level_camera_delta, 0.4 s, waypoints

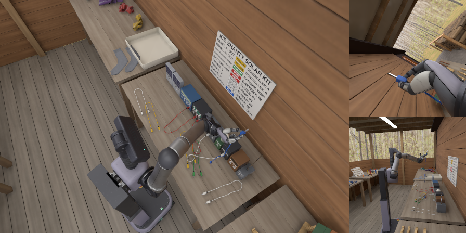R 317 866 430, 91 -42 1, 1 0 -100, 3, tips 14 28 104, 14 49 105, 6 38 53, -8 36 47. Base. Camera 2340, 1 86 52, 100 -1 0

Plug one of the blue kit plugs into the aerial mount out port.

R499500502500500500497t502511496i502489496r500499501 B497485500
